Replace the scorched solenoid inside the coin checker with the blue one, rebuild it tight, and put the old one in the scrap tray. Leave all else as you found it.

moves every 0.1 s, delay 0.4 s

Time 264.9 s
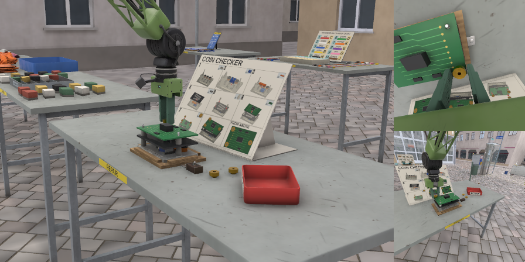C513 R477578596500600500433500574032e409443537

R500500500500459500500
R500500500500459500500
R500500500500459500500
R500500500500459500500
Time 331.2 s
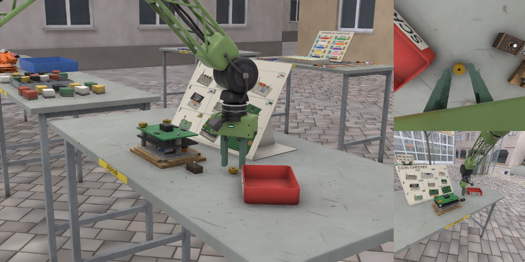C513 R523596537500600500410500543037e442457505

hold
hold
hold
hold
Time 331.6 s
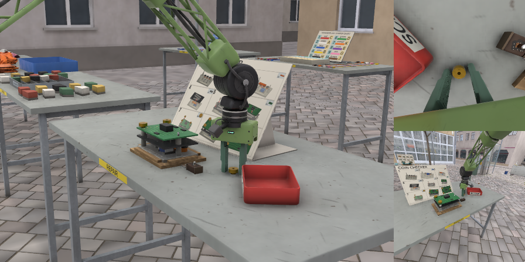C513 R523598537500600500410500543037e443458505

hold
R500499500
hold
hold
hold
R500500500500500500476
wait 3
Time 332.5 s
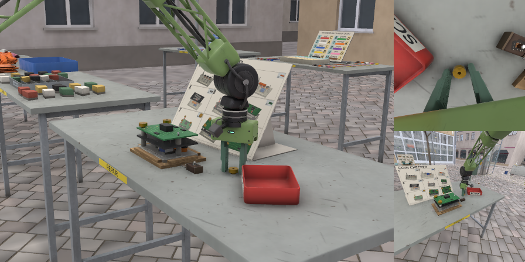C513 R523598537500600500410500543037e443458505

hold
hold
R500499500500497500500
R500496500500483500500
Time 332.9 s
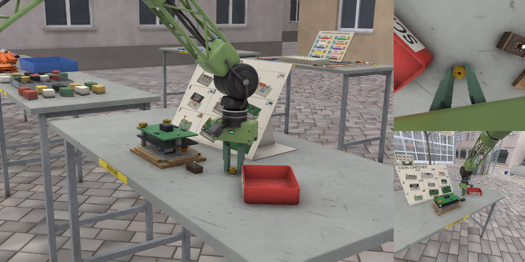C513 R523598537500600500410500543025e443458505

R499491501500468500500
R494481504500461500500
R488473508500460500500
R480469512500460500500
